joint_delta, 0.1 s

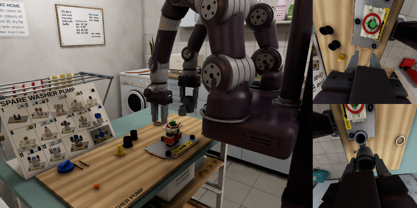R joints -7 14 28 113 -1 25 -88, 377 -153 182, 0 -1 -100, 100 9 0, 55. L joints -19 10 44 100 1 26 -72, 368 82 159, 0 -1 -100, -100 0 0, 36. Torso joints 826. Base. Camera -159 744 482, 61 -74 -29, -77 -63 -1

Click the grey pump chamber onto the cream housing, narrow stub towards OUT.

R425478473495508559578485 L582500516514488471429500 B500500500
